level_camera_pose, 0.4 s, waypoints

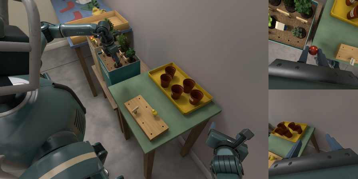R 326 567 266, 46 50 74, 84 2 -54, 82. L -142 572 750, 15 98 10, 56 -1 -83, 30. Base. Camera 770, -4 75 66, 100 5 0
R581642317546550574584502446082 L465643437515598510556499417030 B500500500

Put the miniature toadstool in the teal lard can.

L443641468511598514576501435022
